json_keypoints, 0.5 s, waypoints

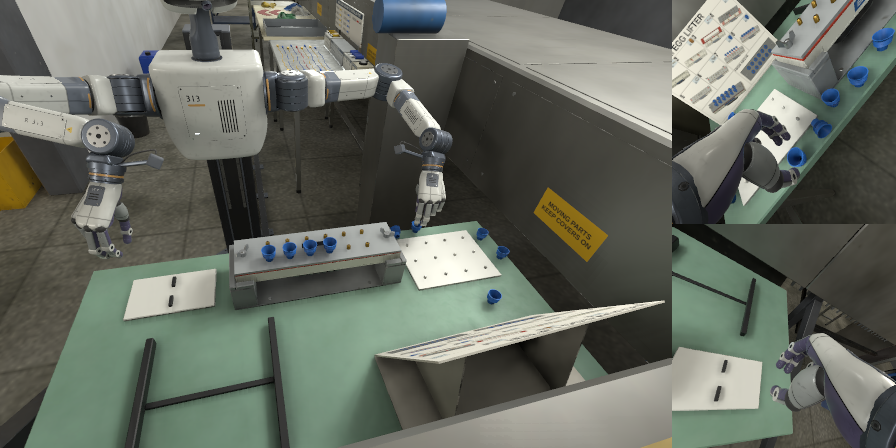R 486 -208 165, -1 1 -100, 92 -38 -1, 26, tips 15 27 125, 24 67 125, 6 68 125, -10 40 66, -21 39 60. L 393 559 64, 0 0 -100, -94 33 0, 43, tips 15 -17 124, 24 -76 126, 6 -76 125, -10 -41 66, -22 -39 59. Base. Camera 1085 97 690, -73 21 -65, 24 97 5
{"right": {"points": [486.9, -208.5, 285.4, 464.5, -198.9, 165.7, 507.0, -216.4, 165.1], "thumb": [15.3, 26.6, 124.6], "index": [23.5, 67.3, 125.2], "middle": [6.3, 67.9, 125.1], "ring": [-9.9, 40.1, 65.6], "little": [-21.4, 39.3, 59.7]}, "left": {"points": [393.5, 558.9, 183.8, 363.6, 569.2, 63.8, 423.1, 548.2, 63.7], "thumb": [14.6, -17.5, 124.4], "index": [23.9, -75.6, 125.6], "middle": [5.9, -75.6, 125.0], "ring": [-10.1, -40.6, 66.1], "little": [-21.8, -39.4, 59.2]}, "base": [0.0, 0.0, 0.000]}

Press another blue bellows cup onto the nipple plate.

{"right": {"points": [486.7, -208.2, 285.6, 464.2, -198.6, 165.9, 507.0, -216.2, 165.3], "thumb": [15.2, 26.0, 123.8], "index": [23.9, 66.8, 125.4], "middle": [5.8, 67.9, 125.4], "ring": [-10.0, 40.9, 65.2], "little": [-21.2, 39.5, 60.1]}, "left": {"points": [395.0, 560.3, 152.7, 365.1, 570.5, 32.8, 424.3, 549.6, 32.7], "thumb": [14.7, -17.6, 124.4], "index": [23.8, -75.3, 125.6], "middle": [5.9, -75.7, 124.9], "ring": [-10.2, -40.4, 65.8], "little": [-21.6, -39.4, 59.2]}, "base": [-0.1, 0.0, 0.000]}
